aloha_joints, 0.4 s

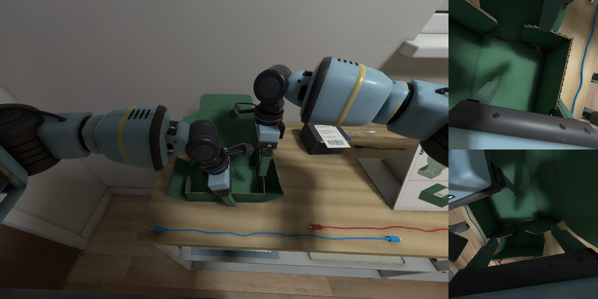R joints 128 22 -96 85 104 -91 -25, 525 -91 89, -18 -1 -98, 98 -5 -18, 109. L joints 121 23 -100 105 88 -61 -7, 461 -10 17, 0 -33 -94, -100 -2 1, 88. Torso joints 315. Base. Camera 219 4 455, 67 3 -74, 4 -100 0
[2.103, 0.401, -1.745, 1.836, 1.531, -1.063, -0.120, 0.80, 2.227, 0.387, -1.672, 1.492, 1.808, -1.595, -0.430, 0.99, 0.315, 0.000, 0.000, 0.000]

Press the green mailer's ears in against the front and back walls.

[2.079, 0.389, -1.748, 1.791, 1.567, -1.066, -0.164, 0.80, 2.237, 0.455, -1.697, 1.713, 1.786, -1.531, -0.286, 0.98, 0.314, 0.000, 0.000, 0.000]
